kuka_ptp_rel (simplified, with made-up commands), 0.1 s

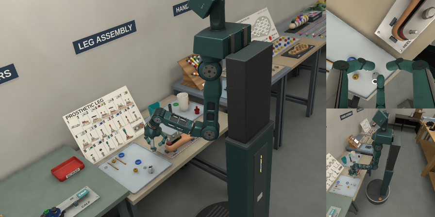R joints -32 -2 119 -17 -81 -156, 378 151 92, 0 0 -100, -100 -10 1, 30, tips 0 -23 136, 20 11 136, -20 12 136. Torso joints 685. Base. Camera -703 992 1119, 65 -57 -50, -71 -69 -14

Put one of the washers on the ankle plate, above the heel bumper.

PTP_REL {A1 -2.53, A2 1.51, A3 -3.98, A4 -0.26, A5 2.02, A6 0.31}
GRIP(29.7)
